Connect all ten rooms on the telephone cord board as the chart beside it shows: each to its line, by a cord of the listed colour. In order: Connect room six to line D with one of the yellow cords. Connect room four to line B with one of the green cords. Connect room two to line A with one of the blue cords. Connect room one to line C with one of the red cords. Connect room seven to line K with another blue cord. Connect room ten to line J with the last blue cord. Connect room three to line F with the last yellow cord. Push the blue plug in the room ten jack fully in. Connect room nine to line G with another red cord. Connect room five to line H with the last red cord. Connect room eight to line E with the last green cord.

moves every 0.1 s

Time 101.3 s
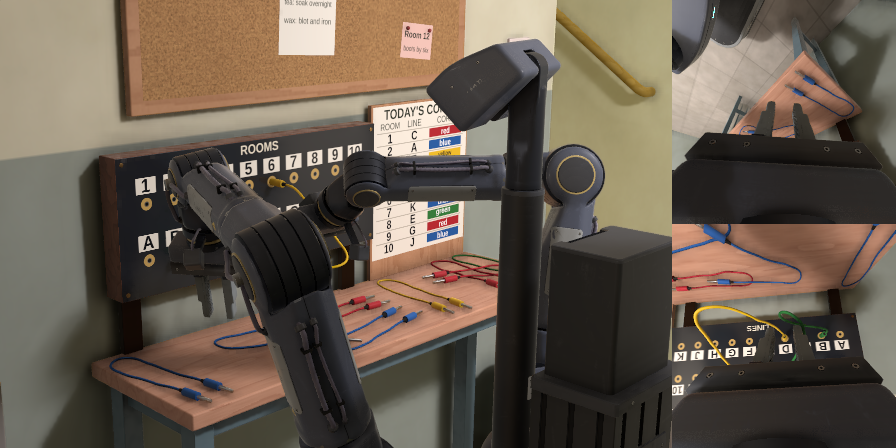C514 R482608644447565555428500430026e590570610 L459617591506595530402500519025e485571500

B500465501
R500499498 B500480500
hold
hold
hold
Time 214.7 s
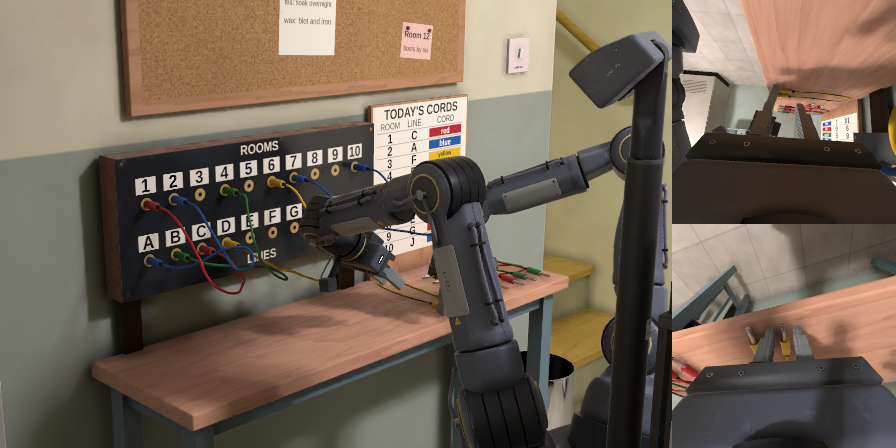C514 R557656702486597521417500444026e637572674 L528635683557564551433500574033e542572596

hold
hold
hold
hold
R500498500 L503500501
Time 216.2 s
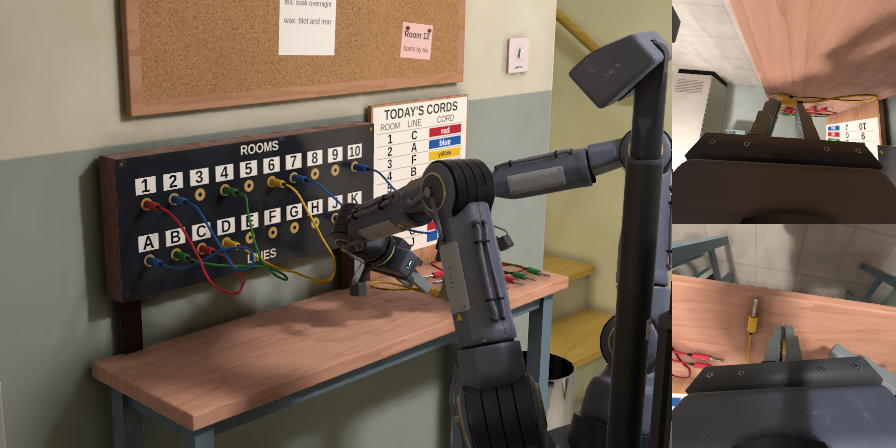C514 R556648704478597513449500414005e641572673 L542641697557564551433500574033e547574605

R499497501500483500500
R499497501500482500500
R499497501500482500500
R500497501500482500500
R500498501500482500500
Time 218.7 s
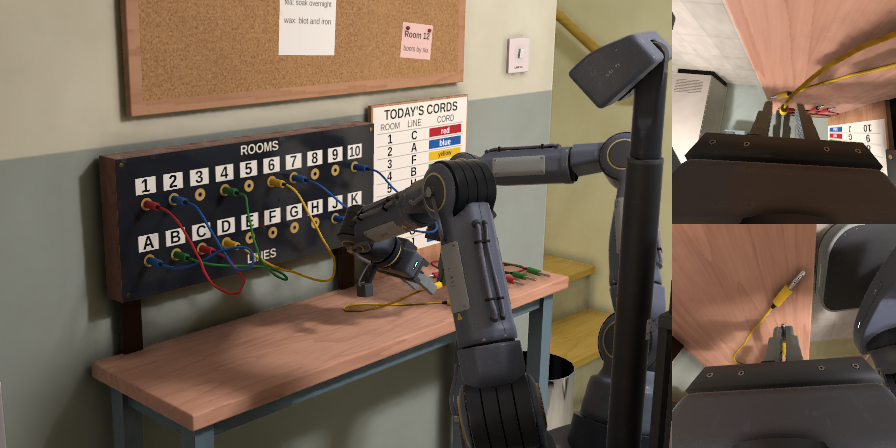C514 R555644709481597483566500425005e636577684 L546643700557564551433500574033e548574607

L516507514
L510504508
hold
hold
L500499499500501500467
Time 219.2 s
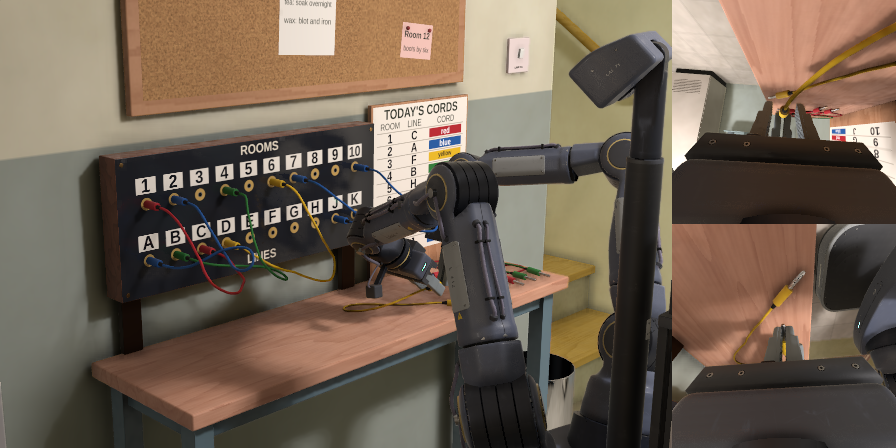C514 R555644709481597483566500425005e636577684 L549645704557564551433500574033e549575610

hold
hold
hold
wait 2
R500499499500500500520
hold
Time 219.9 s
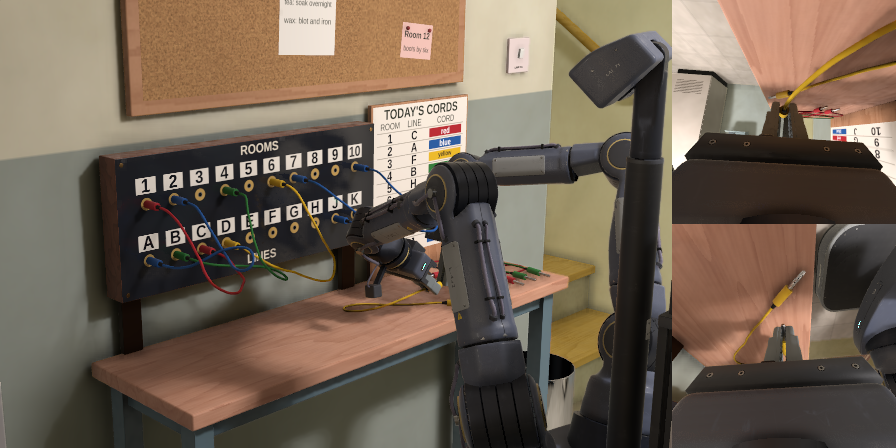C514 R555644709481597482566500425005e636577684 L549645704557565551434500575012e549576610

hold
hold
hold
hold
R501498499
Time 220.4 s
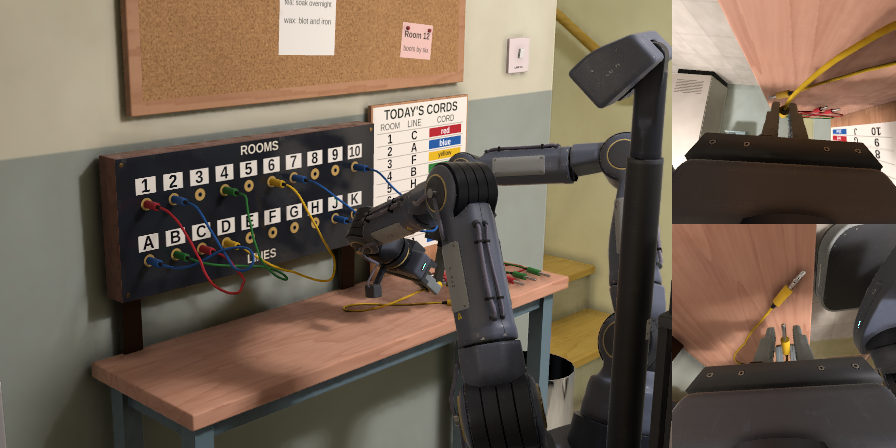C514 R555644709481597482566500425025e636577684 L549645704557565550434500575012e549576610

R505493502500501500500
R508487505500503500500
R509488505501509500500
R509493504500514500500
R510496503500517500500
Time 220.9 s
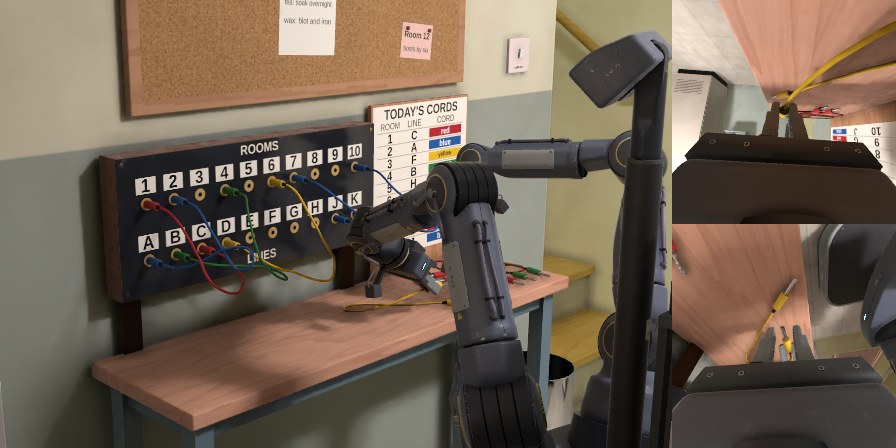C514 R559639711478596486554500416025e639575681 L549645704557565550434500575012e549576610

R509498502500518500500
R508498502500519500500
R508498502500519500500
R508499501501519499500
R508499502501519499500
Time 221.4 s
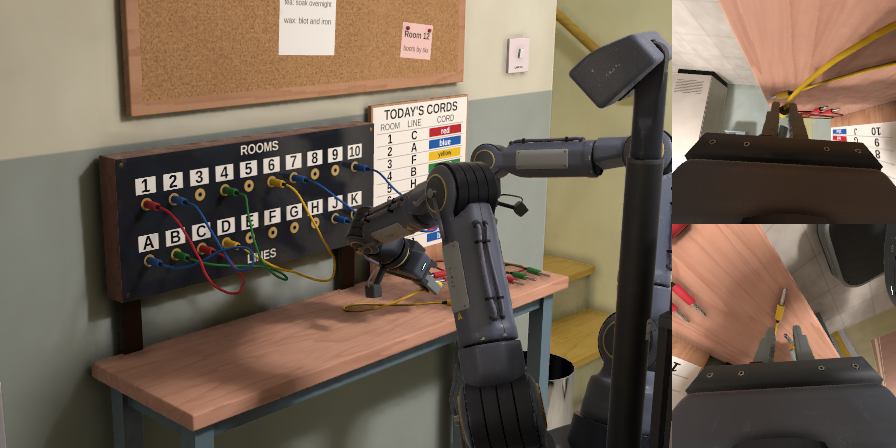C514 R564639713475597495520500402025e644573675 L549645704557565550434500575012e549576610

R508499501500519500500
R508499501500518501500
R507500501500515500500
R505499501500510500500
R503499500500505500500
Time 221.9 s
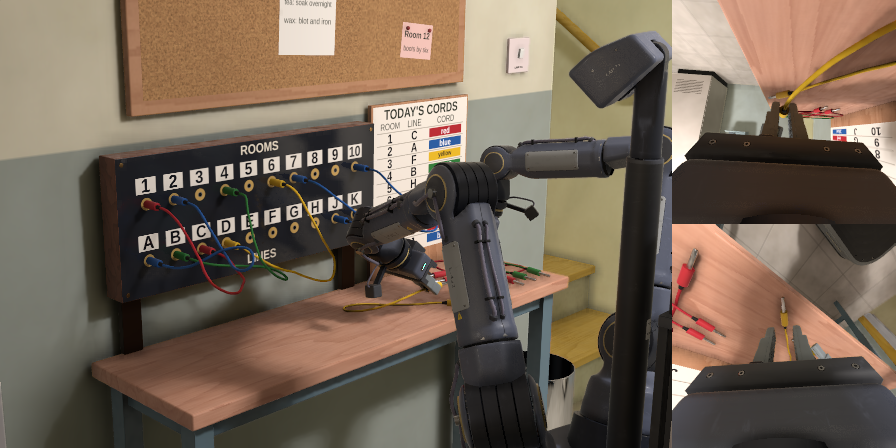C514 R567639714474597502493500400025e648572671 L549645704557565551434500575012e549576610

R501499499
hold
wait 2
R501514498500501500500
R503528498500502500500
R503530498500502500500
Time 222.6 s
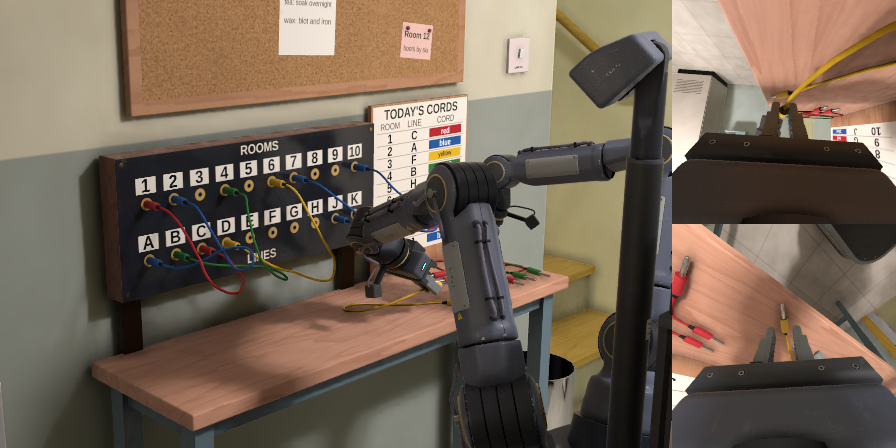C514 R568645713474597502491500400025e648572671 L549645704557565551434500575012e549576610

R502527498500502500500
R501521498
R501515498
R501508499
hold
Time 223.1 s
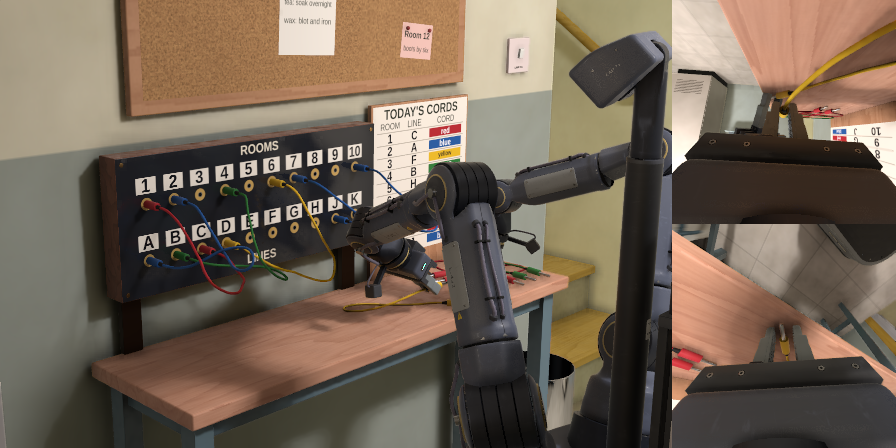C514 R568656713474597502490500401025e646573673 L549645704557565551434500575012e549576610

hold
R500499499501500500475
hold
hold
hold
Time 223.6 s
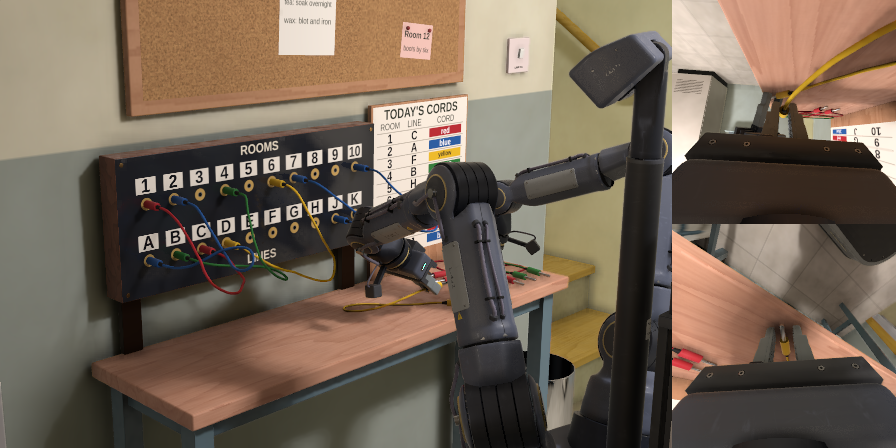C514 R568656713474597503490500401023e646573673 L549645704557565551434500575012e549576610

hold
hold
hold
hold
R501488498 L502489497
R503475496 L504476495e506494489
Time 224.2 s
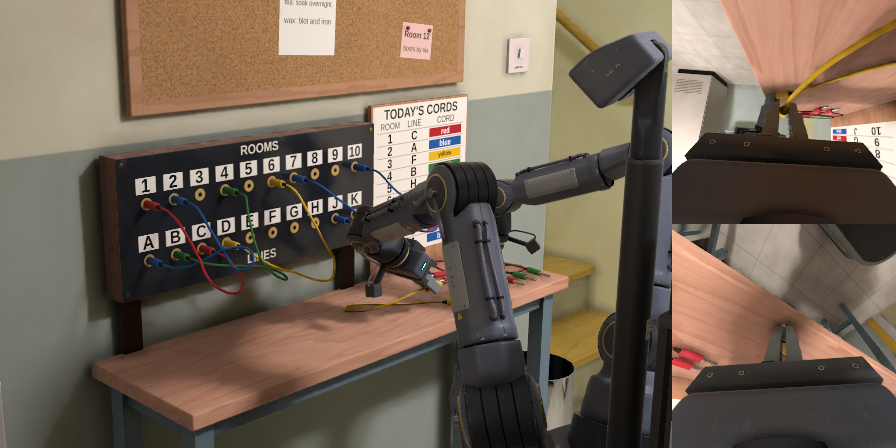C514 R568654713474597503490500401005e647572672 L550643704557564550434500575012e549575609

R504461494 L505462493501499500500e508492483
R505452494 L505454491e508491479
R504449492 L501451488500496500500
R502451491499498500500 L496454485500493500500
R499452489499495501500 L488455481500489500500
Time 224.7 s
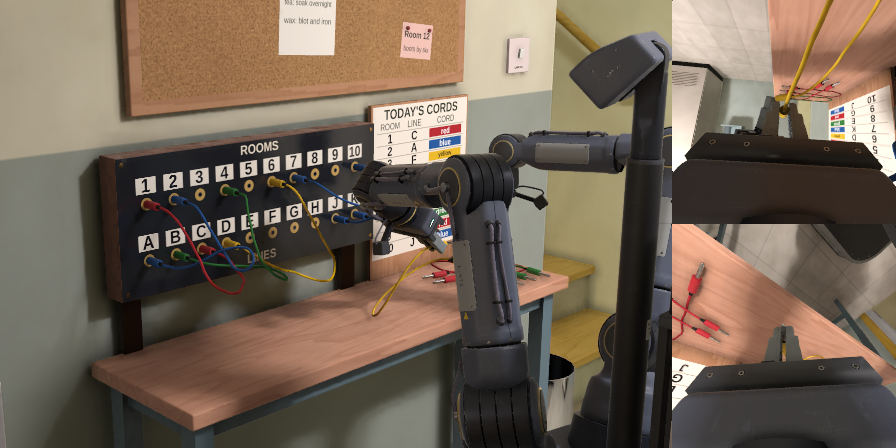C514 R571630710474597502491500400005e652571666 L550620698554564554429500571012e552570596

R496456486499491501500 L482460477500485500500
R491461481499488502500 L476467474500483500500
R486465477499485502500 L470473472500482500500e500495461
R481474476499483502500 L466480473500482500500
R476482475498482503500 L463484472500482500500
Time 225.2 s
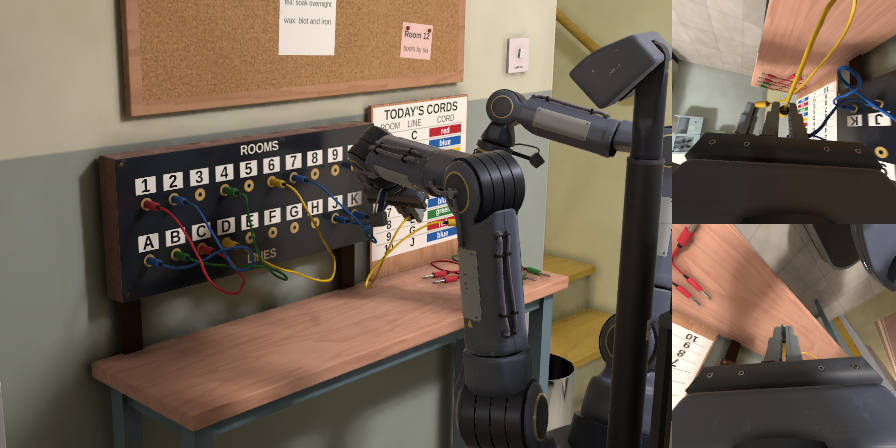C514 R564610699471596494515498401005e649571668 L536603685534564569410500545012e552567575

R472489474498482503500 L460486471500482500500
R469493473498482503500 L459488470500482501500
R467498472498482503500 L459490470500482501500
R466501472498483503500 L459490469500482500500
R466501473498483504500 L459490469499482500500
